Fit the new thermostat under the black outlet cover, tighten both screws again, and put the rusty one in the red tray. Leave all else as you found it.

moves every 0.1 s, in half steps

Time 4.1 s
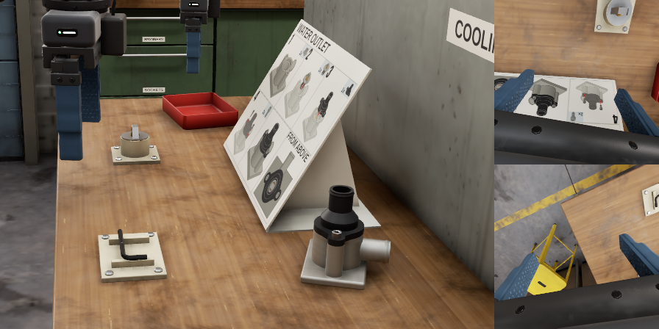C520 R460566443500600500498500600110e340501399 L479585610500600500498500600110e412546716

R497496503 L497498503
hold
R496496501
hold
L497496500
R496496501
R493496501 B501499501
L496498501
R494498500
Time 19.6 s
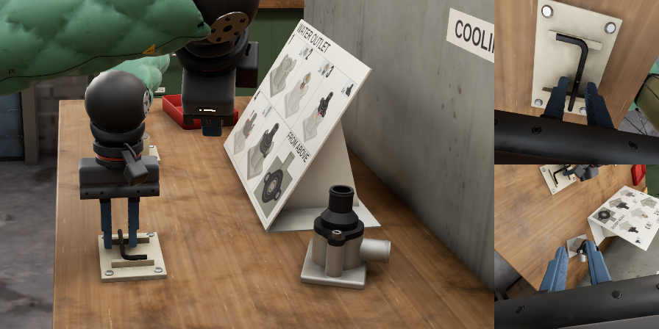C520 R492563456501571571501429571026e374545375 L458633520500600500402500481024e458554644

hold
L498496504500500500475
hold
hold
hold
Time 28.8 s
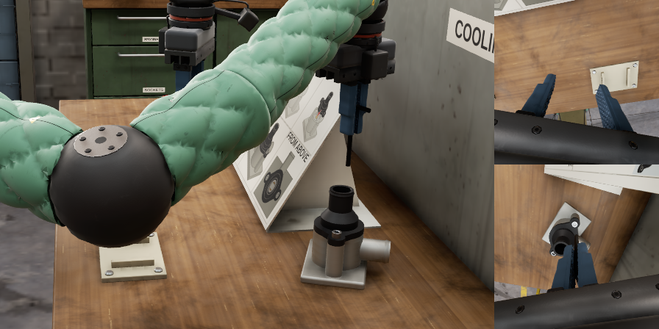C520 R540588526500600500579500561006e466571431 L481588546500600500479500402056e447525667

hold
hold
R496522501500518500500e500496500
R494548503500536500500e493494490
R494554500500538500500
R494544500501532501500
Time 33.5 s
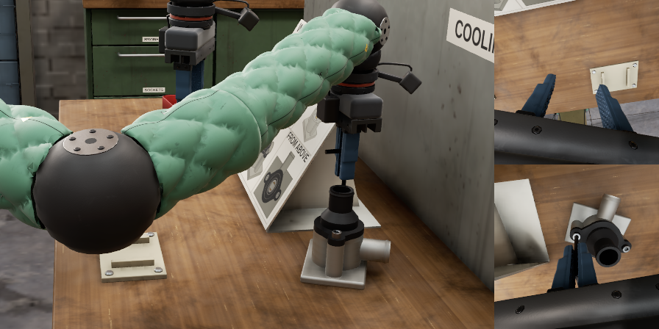C520 R539605526500600500539500408006e463571427 L481588546500600500479500402056e447525667

R499496501500434500500
R499490501500464500500e505496506
R497482503501492499500 L499496501
R497478503501538499500
R497480503500582500500
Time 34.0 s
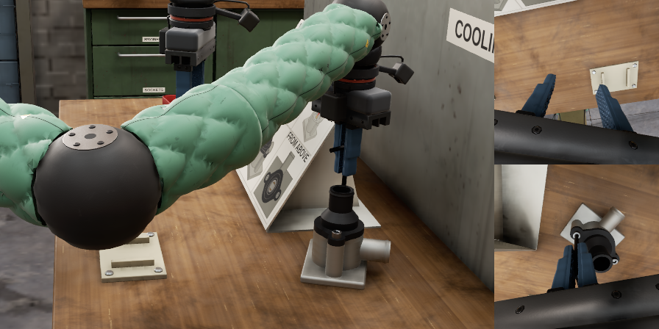C520 R539603526500600501557500418006e464570427 L482588546500600500479500402056e447526667

R497490500500606500500
R497492500500610500500e508504512
R497494500500612500500e508502512
R497496503499610501500
R497498503499608501500
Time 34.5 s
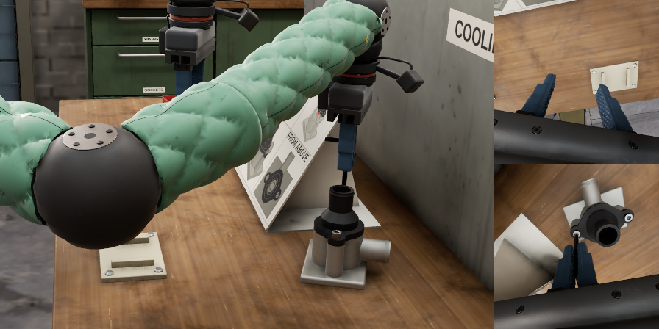C520 R539602526500600500462500407006e464570427 L481588546500600500479500402056e447525667

R497496503500610500500e507506510
R497494500500610500500
R497494500500610500500e505502506
R496498501500610500500
R497496503500610500500
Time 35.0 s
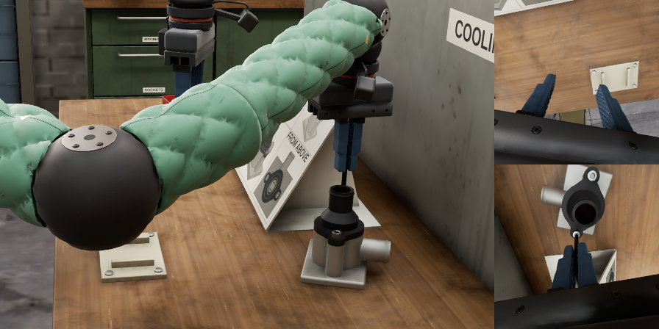C520 R539602526500600500402500482006e464571427 L481589546500600500479500402056e447527667

R499494501500610500500e507504510
R496498501499610501500
R496496501500612500500
R497498503500612500500e507508510
R499494501500610500500
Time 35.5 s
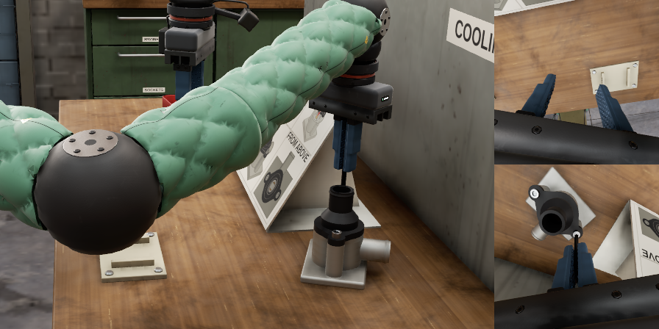C520 R539602526500600500433500574006e464571427 L481588546500600500479500402056e447525667

R497496503500610500500
R497498503500610500500e507508510
R499496501500608500500
R499494501500594500500
R496498501500574500500e507506507
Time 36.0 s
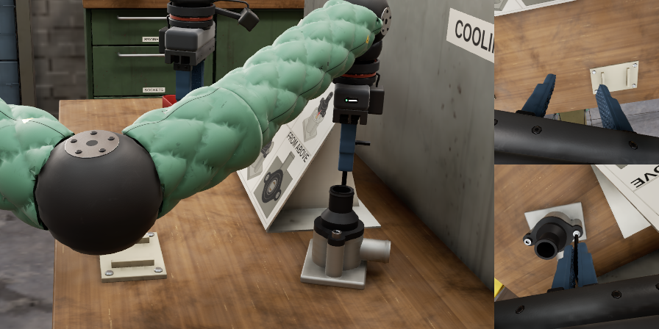C520 R539602526500600500521500598006e464572427 L481588546500600500479500402056e447525667

R497496503500542500500
R497494500500516500500
hold
hold
R497498503
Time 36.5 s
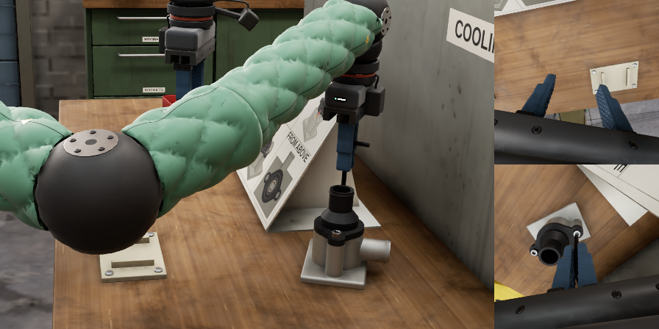C520 R539602526500600500539500592006e464571427 L481588546500600500479500402056e447526667

hold
hold
R497498503
hold
R497496503
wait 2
R499502501
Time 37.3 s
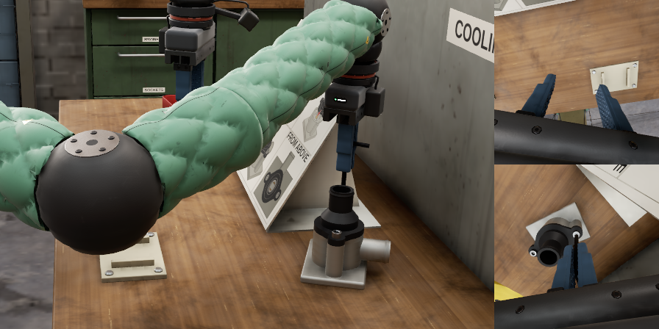C520 R539602526500600500539500592006e464572427 L481588546500600500479500402056e447526667

R499508501499502499500
R497512500
R496510501
R497506503
hold
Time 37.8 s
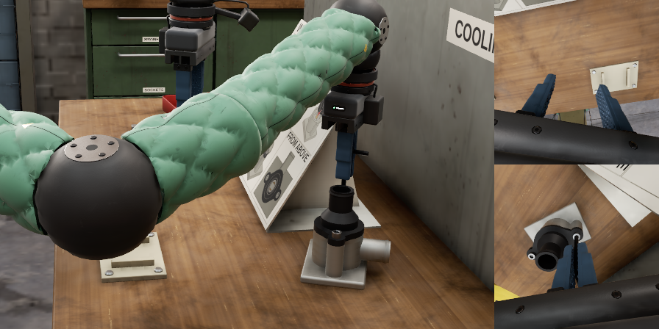C520 R539605526500600500540500592006e464573427 L481588546500600500479500402056e447526667

hold
R499498501501476501500
R499498501501450501500
R499498501501422499500
R497498503501400499500e504498504
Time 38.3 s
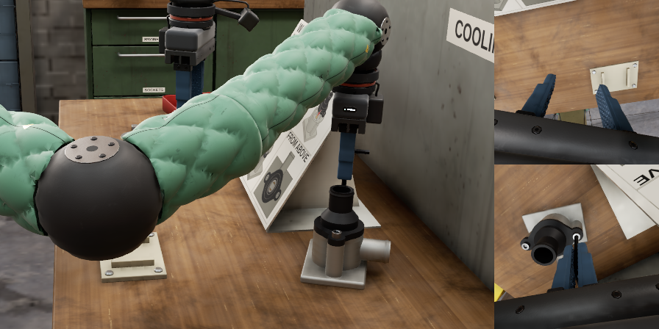C520 R539605526500600500508500600006e464573427 L481588546500600500479500402056e447526667

R497498503500390500500
R497498503499388499500
R497498503500388500500
R499498501501388499500e505504509
R499498501501386499500
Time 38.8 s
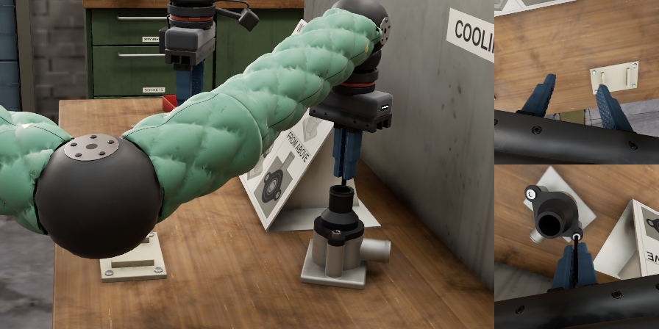C520 R539605526500600500420500560006e464572427 L481588546500600500479500402056e447526667

R497498503501386499500
R497498503499388499500e505500506
R497498503500388500500
R497498503500386500500
R499498501500388500500
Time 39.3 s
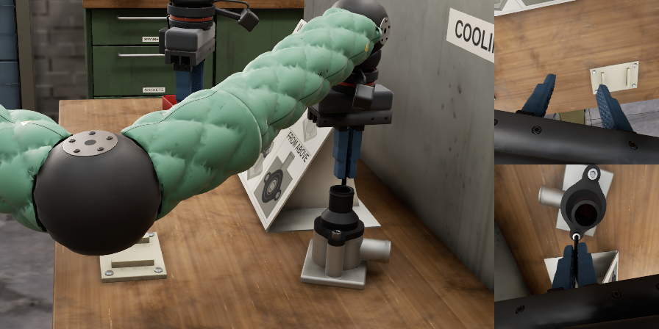C520 R539605526500600500407500463006e464572427 L481588546500600500479500402056e447527667

R497498503501386499500e505504509
R497498503501388499500
R497498503500388500500e505500509
R499498501500386500500
R499498501500386500500
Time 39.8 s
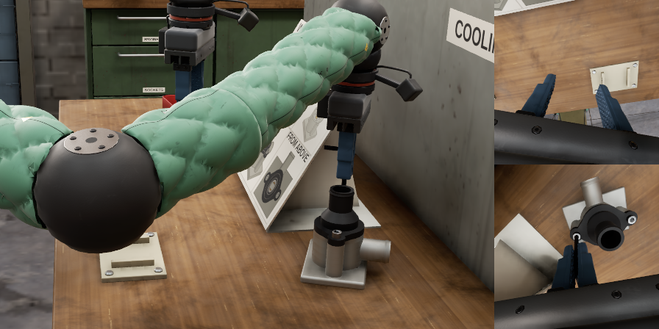C520 R539605526500600500483500401006e464571427 L481588546500600500479500402056e447525667

R499498501501388499500e503502503
R497498503501394499500
R499498501501412499500
R500496503500438500500
R497490503500468500500
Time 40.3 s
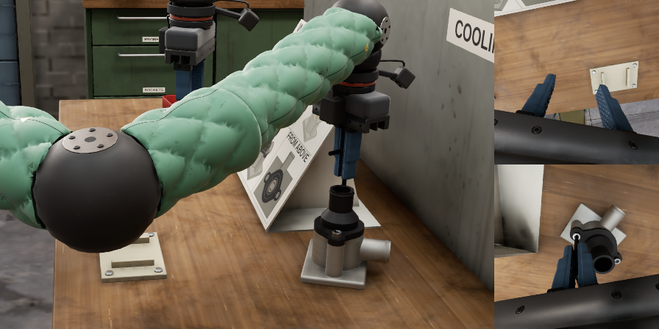C520 R539605526499600500562500421006e464571427 L481588546500600500479500402056e447526667

R497482503500500497500
R497478503501548499500e504494504
R497482503501588499500
R499488501500608500500
R499490501500612500500
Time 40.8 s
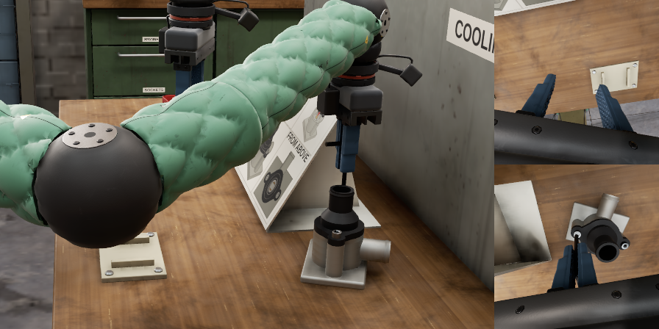C520 R539602526500600500519500402006e464570427 L481588546500600500479500402056e447527667

R497494500500612500500e507506510
R497496500500610500500
R497496500500612500500e507504510
R496500501500610500500
R497496503500612500500e508502509
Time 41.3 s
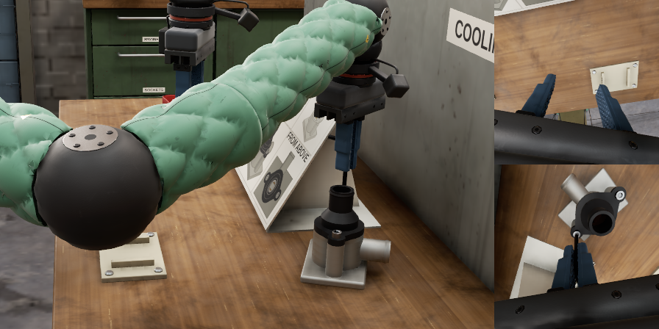C520 R539602526500600500426501432006e464570427 L481588546500600500479500402056e447526667

R497496503499610501500
R499494501500610500500
R497494503500612500500e507506510
R496498501500612500500
R496496501500608500500e507504510
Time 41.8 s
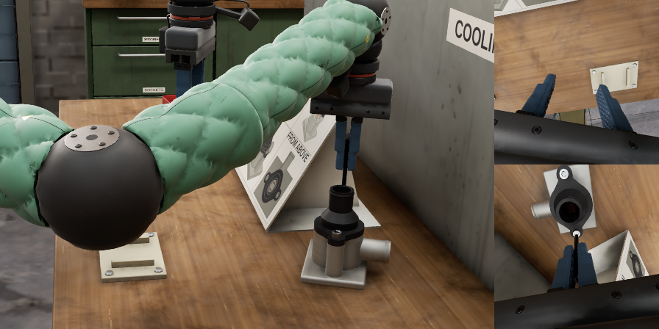C520 R539602526500600500403500526006e464570427 L481588546500600500479500402056e447526667

R496498501500612500500
R499496501500612500500e507506510
R497498503500610500500
R497494503500610500500e507504507
R497494503500612500500
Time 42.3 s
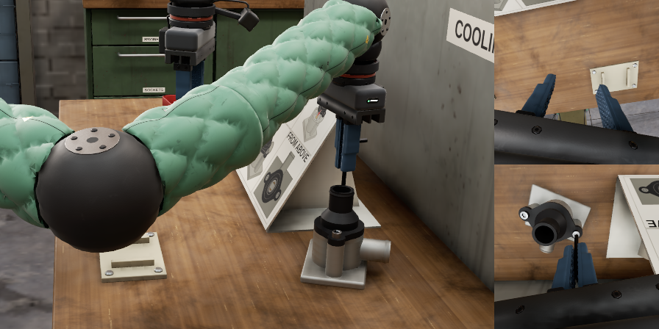C520 R539602526500600500470500595006e464571427 L481588546500600500479500402056e447526667

R499494501500606500500
R499494501501590499500e505504509
R496498501500566500500
R496496501500536500500
hold
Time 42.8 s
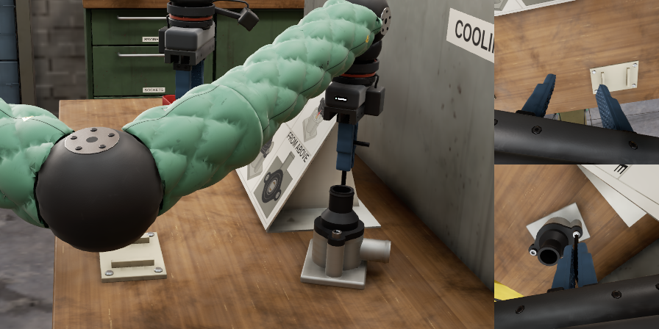C520 R539602526500600500539500592006e464571427 L481588546500600500479500402056e447526667

hold
R499494501500500500500
R499496501
R496502501
R496508501
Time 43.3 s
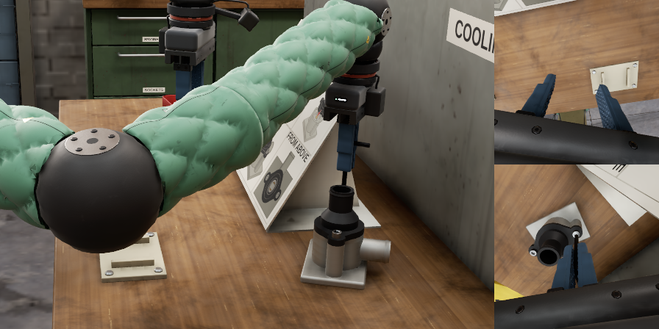C520 R539602526500600500539500592006e464571427 L481588546500600500479500402056e447526667

R499512501
R499512501
hold
hold
R497498503500496500500
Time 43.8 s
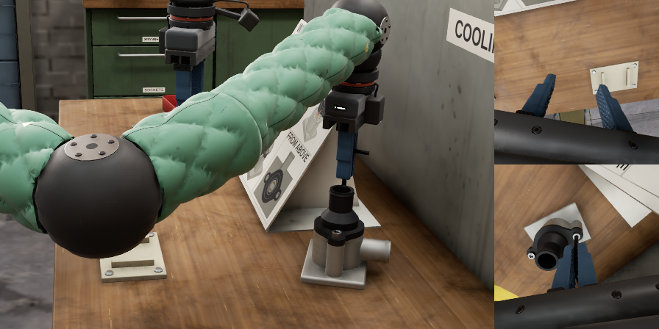C520 R539605526500600500539500592006e464572427 L481588546500600500479500402056e447526667

R497498503500478500500
R499498501500452500500
R499498501500422500500e504498504
R499498501500400500500
R499498501500390500500
